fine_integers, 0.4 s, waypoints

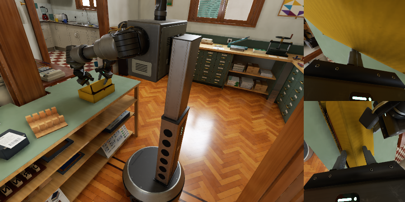R 544 -18 936, 46 1 -89, 89 2 46, 49. L 688 6 872, 25 -50 -83, 12 87 -48, 0. Base. Camera -362 818 1479, 40 -76 -52, -87 -49 5
54446,-1796,93560,19324,19785,4910,4889,68750,620,87221,686,27646,-7391,0,0,0,0

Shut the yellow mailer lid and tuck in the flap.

54629,-1790,92140,19422,19900,4752,5287,68818,626,87154,680,27652,-7391,0,1,1,2
